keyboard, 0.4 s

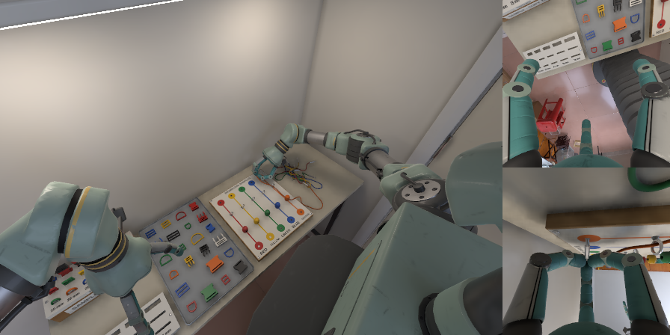R 14 735 649, -67 64 -38, 17 -36 -92, 2, tips 0 -9 133, 9 6 133, -6 4 133. L -207 467 136, 0 100 0, 62 0 78, 142, tips 0 82 147, 71 -41 147, -71 -41 147. Base. Camera 1537, 0 73 69, 100 1 0

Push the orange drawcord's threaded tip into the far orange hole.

R> d3 r2 w2 x2
